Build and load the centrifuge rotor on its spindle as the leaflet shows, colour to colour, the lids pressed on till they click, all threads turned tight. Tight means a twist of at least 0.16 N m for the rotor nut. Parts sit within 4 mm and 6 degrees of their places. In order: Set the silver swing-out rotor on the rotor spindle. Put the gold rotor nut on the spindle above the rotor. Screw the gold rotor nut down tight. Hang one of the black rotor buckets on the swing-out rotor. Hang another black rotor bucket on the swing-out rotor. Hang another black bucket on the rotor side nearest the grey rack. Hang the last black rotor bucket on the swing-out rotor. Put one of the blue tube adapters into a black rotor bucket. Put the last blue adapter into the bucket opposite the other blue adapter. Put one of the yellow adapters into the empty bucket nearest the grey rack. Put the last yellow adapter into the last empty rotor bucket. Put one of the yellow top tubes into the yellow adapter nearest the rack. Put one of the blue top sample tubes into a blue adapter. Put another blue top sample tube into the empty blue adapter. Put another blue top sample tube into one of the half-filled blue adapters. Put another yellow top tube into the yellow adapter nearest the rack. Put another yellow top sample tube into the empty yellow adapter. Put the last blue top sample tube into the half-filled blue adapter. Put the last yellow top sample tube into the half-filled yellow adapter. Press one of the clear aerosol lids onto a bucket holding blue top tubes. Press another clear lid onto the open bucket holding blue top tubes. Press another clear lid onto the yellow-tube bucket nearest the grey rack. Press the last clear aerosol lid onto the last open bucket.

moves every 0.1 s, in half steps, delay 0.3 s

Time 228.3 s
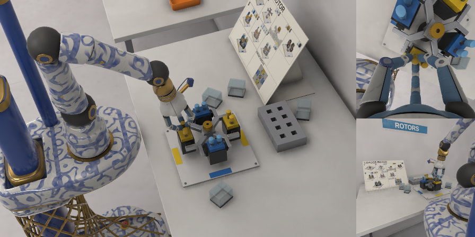C547 R461830547520598508526503403011t500485646i512506646m489506646e382723529

R500500500
hold
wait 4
R500500500501500501500t500504498i493496497m506497497
Rt500501500i499499500m501499500
Rt500499500i501500500m499500500
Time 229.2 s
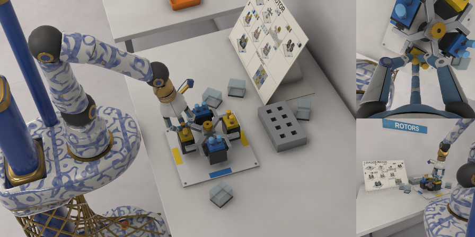C547 R461831547520598508526503403011t500485646i512506646m489506646e383723530

Rt500499500i501501500m498501500
Rt500498499i501501499
Rt500498500i502501500m498502500
Rt500496500i505503500m495503500
hold
hold
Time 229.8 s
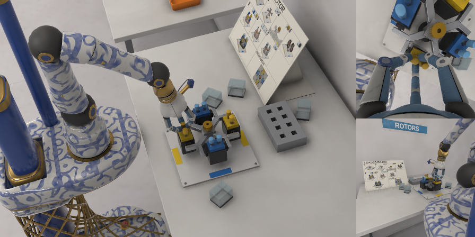C547 R461831547519598509526504403017t500482646i514507646m487508646e383723530

R504480504500498500500t500498500i502502500m497502500
R507458513499496501500t500493500i506504500m493504500
R516450534496488501500t500488500i511507500m489506500
R527456560493478504500t500484500i515509500m486508500
R537474586491468508500t500483500i516509500m485509500
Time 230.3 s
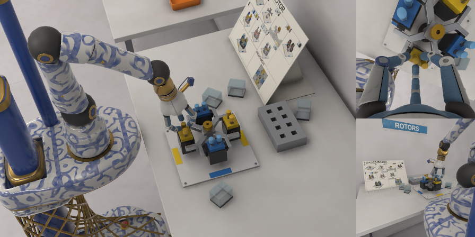C547 R462827549519598509527503404029t500477646i519511646m481511646e382724528

R544490602490462510500
R548502609490458507500e548508699
R549512613493458507500e550528678
R548528606494460508500i501501500e560542636
R547540602495460510500
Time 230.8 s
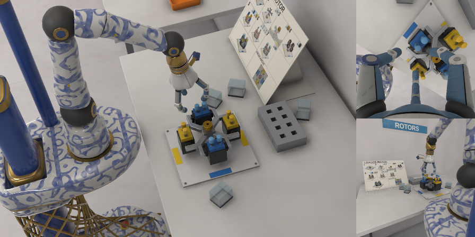C547 R470820568512599505551498414069t500457646i537521647m464521647e390721548

R543554597497462508500
R539568587498468507500
R531580564498476504500
R520586542500484503500
R509570521501490501500
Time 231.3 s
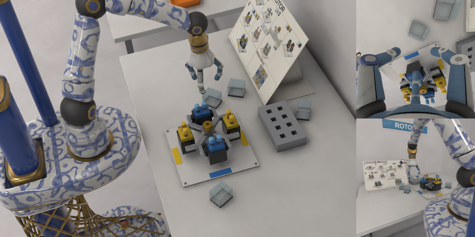C547 R482831596502600501578499438072t500456646i538522646m462522646e405733585

R504548507
R501524499
hold
hold
hold
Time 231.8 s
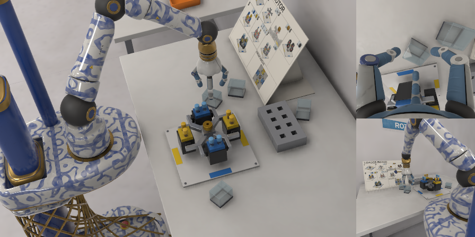C547 R485848604499600500585501447072t500456646i538522646m462522646e416744595

R500500500
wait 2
R503514497500502500500
R503530494500502503500
R502536496
R501530499
R500516500
